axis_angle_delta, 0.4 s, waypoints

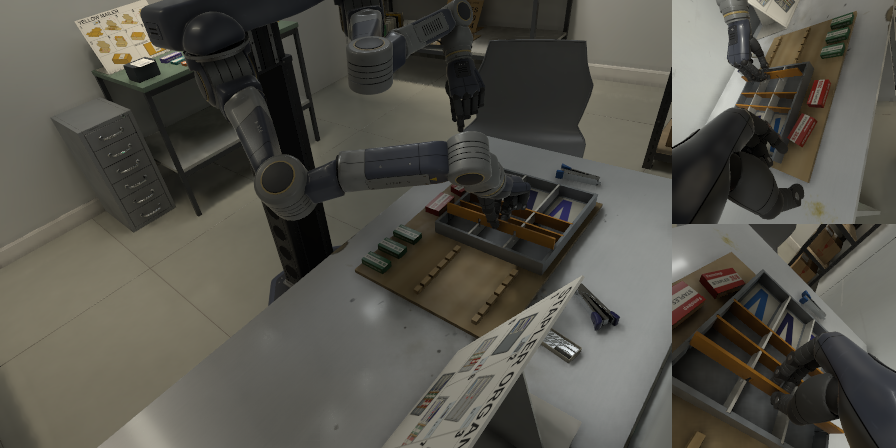R 576 -9 812, 6 3 -100, -1 100 3, 0, tips 15 39 124, 24 54 125, 6 54 126, -10 42 56, -22 42 51. L 359 201 881, 0 0 -100, -70 71 0, 24, tips 15 -20 124, 15 -75 126, 6 -43 75, -10 -40 66, -21 -39 60. Base. Camera 894 -675 1397, -61 50 -61, 72 68 -16

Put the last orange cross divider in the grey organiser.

right position: -0.2 0.0 -0.2; rotation: 0.08 0.54 -0.84 1.2; gripper: 0.0; thumb: 0.2 1.1 -0.4; index: -0.2 -0.5 -0.2; middle: 0.0 -0.7 -0.3; ring: 0.0 0.0 0.1; little: 0.0 0.0 0.0
left position: 0.0 0.0 0.0; gripper: 2.3; thumb: 0.0 0.0 0.0; index: -0.1 0.0 -0.1; middle: 0.0 0.1 0.0; ring: 0.0 0.0 0.0; little: 0.0 0.0 0.0
base: 0.0 0.0 0.0
